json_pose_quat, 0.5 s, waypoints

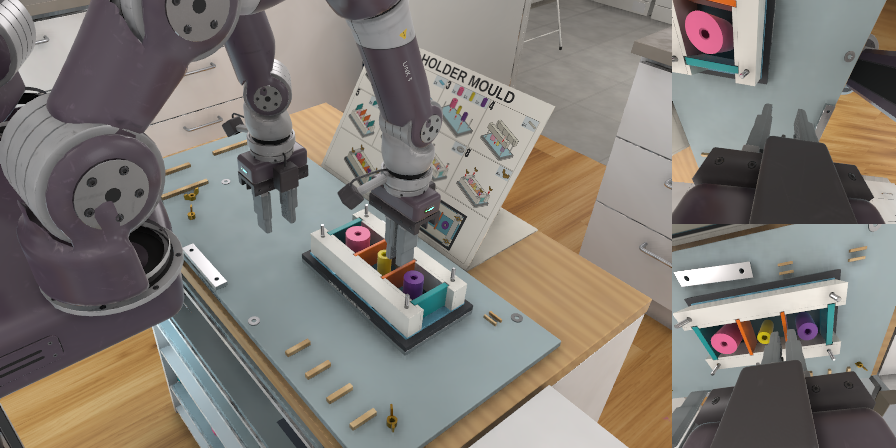R 467 -160 104, 0 0 -100, 2 -100 0, 11. L 360 15 113, 0 1 -100, -100 1 0, 34. Base. Camera -27 -658 687, 48 64 -61, 80 -60 0
{"right": {"position": [0.467, -0.160, 0.104], "rotation": [0.002, -1.000, -0.009, -0.002], "gripper": 0.011}, "left": {"position": [0.360, 0.015, 0.113], "rotation": [0.002, -0.705, 0.710, 0.004], "gripper": 0.034}, "base": [0.000, 0.000, 0.000]}

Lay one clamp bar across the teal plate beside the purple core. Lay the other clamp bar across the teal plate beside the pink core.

{"right": {"position": [0.496, -0.121, 0.137], "rotation": [-0.001, -0.973, -0.229, 0.000], "gripper": 0.027}, "left": {"position": [0.275, 0.045, 0.062], "rotation": [-0.002, -0.705, 0.710, -0.001]}}
